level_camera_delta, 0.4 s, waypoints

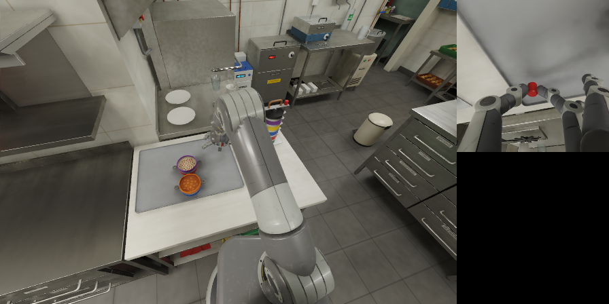R -46 789 723, -3 94 33, -100 -5 6, 14, tips 0 -21 175, 30 102 174, 0 17 178, -30 101 174. Base. Camera 1688, 0 77 64, 100 0 0

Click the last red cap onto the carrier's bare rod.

R527411507500511500486t500519492i500498501m500471486r500494503 B500500500
